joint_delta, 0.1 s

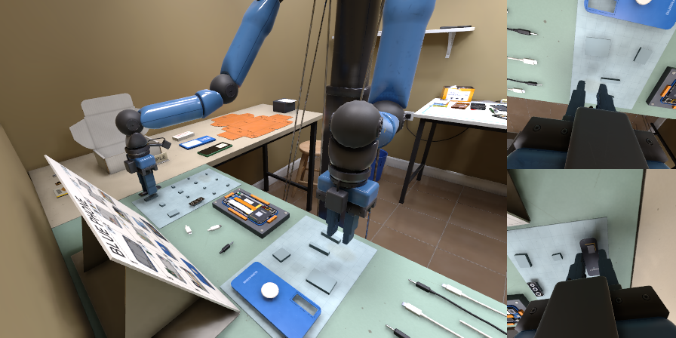R joints 10 30 58 0 -88 -14, 599 -309 842, 0 0 -100, 6 -100 0, 25. L joints 10 5 105 0 -110 -10, 452 282 903, 0 0 -100, -1 -100 0, 23. Torso joints 747. Base. Camera 834 442 1252, -61 -64 -46, -70 71 -6

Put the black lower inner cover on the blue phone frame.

R495489521500491505494 L500499501500500500500 B500500500
